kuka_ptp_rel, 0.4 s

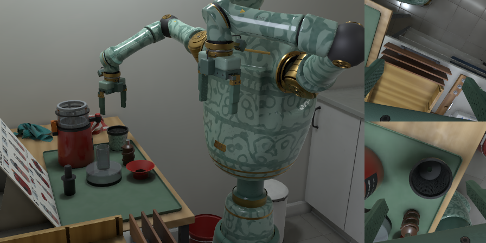R joints 58 105 -76 110 115 -80 -82, 271 -553 184, 1 0 -100, -93 -36 -1, 110. L joints 137 53 -106 119 161 -117 103, 343 229 434, 0 0 -100, 0 100 0, 110. Torso joints 440. Base. Camera 1004 1070 775, -52 -78 -35, -84 55 1

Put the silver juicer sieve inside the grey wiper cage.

R: PTP_REL {A1 -0.88, A2 -1.49, A3 -7.07, A4 -0.93, A5 -5.90, A6 8.99, A7 2.33}
L: PTP_REL {A1 0.31, A2 0.03, A3 0.01, A4 -0.02, A5 0.34, A6 -0.21, A7 0.10}
SET_torso({t1 -1.4})
